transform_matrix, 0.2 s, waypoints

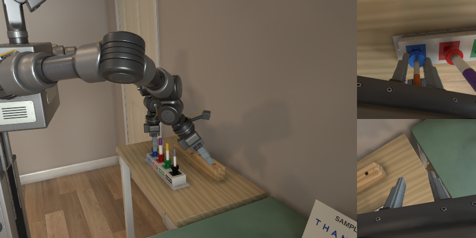R 641 -318 175, 57 -6 -82, -11 -99 0, 45. L 526 69 78, 0 0 -100, -11 -99 0, 29. Base. Camera 326 -1184 582, 23 93 -28, 97 -25 -2
right matrix: 0.813 -0.107 0.572 0.641 -0.087 -0.994 -0.062 -0.318 0.575 0.001 -0.818 0.175; gripper: 0.045
left matrix: 0.994 -0.113 0.000 0.526 -0.113 -0.994 0.000 0.069 -0.001 0.000 -1.000 0.078; gripper: 0.029
base: 0.000 0.000 0.000

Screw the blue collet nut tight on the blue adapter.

right matrix: 0.814 -0.107 0.571 0.642 -0.087 -0.994 -0.062 -0.318 0.575 0.001 -0.818 0.175
left matrix: 0.819 -0.573 0.000 0.526 -0.573 -0.819 0.001 0.070 -0.001 0.000 -1.000 0.078; gripper: 0.026
